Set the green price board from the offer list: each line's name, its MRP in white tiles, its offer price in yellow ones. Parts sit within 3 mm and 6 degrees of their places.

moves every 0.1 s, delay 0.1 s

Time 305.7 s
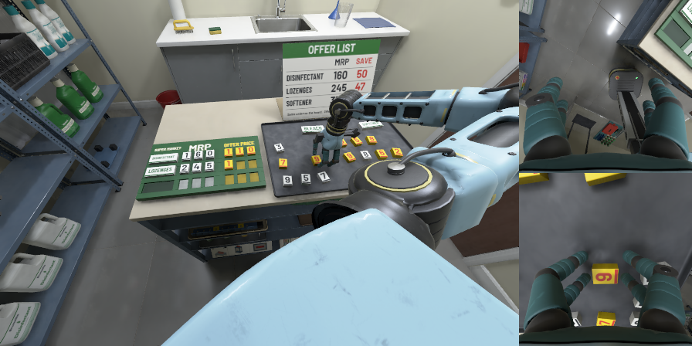C554 R560625358500600500512500401046t519469631i519531631m481531631r481469631e604540303 L380562270500600500577500564112t519566631i519434631m481434631r481566631e390520195 E460554

hold
Rt500505500i500495500m500495500r500505500
hold
hold
Rt500507499i500488498m500489498r500511498
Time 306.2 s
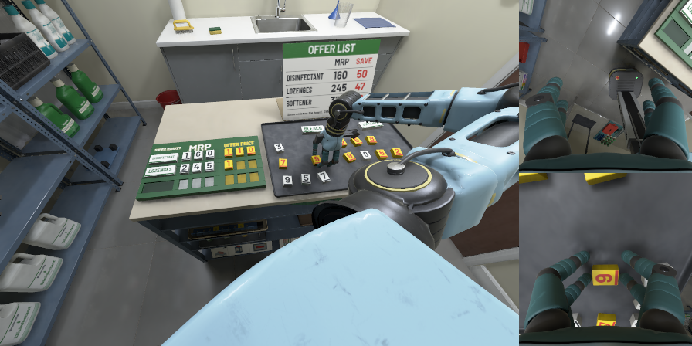C554 R560625358500600500512500401038t519473631i519527631m481527631r481473631e604540303 L380562270500600500577500564112t519566631i519434631m481434631r481566631e390520195 E460554

R500498498t500514496i500477493m500477493r500523493
R500491498t500499500i500501500m500499500r500501500
R498483498
R489474498
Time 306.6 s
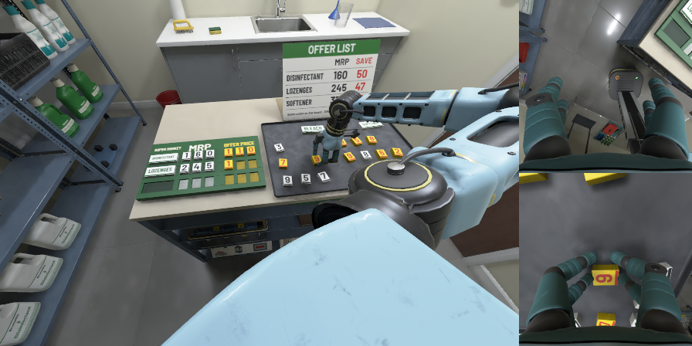C554 R560624358500600500511500401021t519479630i519516629m481526631r481474631e604539302 L380562270500600500577500564112t519566631i519434631m481434631r481566631e390520195 E460554

R476470497t500497501
R459473495m500498500r500502500
R447481494
R440490494m500497500
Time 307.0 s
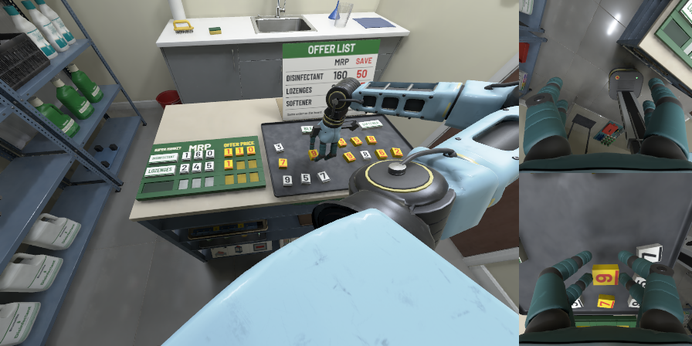C554 R550614357500600500512500401035t519474631i519525631m481527631r481473631e602541306 L380562270500600500577500564112t519566631i519434631m481434631r481566631e390520195 E460554

R437496493r500503500
R437499493
R437499492
R437499492m500497499r500504499
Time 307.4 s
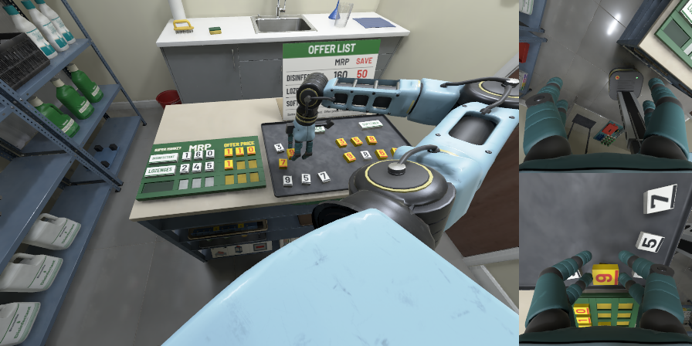C554 R531613355500600500512500401035t519474631i519525631m481527631r481473631e596546316 L380562270500600500577500564112t519566631i519434631m481434631r481566631e390520194 E460554

R437499492m500496499
R436500493
R437502493e448521531
R442505493
